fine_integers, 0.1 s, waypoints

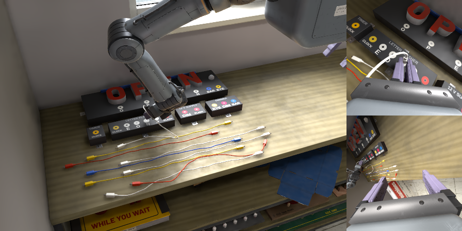R 210 -319 240, 13 51 -85, -18 -83 -53, 94. L 372 408 39, 60 34 -72, 50 -87 0, 11. Base. Camera -694 687 897, 74 -27 -62, -34 -94 0
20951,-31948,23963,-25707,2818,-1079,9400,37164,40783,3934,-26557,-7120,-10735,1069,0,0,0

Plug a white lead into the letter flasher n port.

21022,-31979,23967,-25709,2818,-1079,9400,37165,40826,3991,-26555,-7120,-10735,0,-4,-3,0
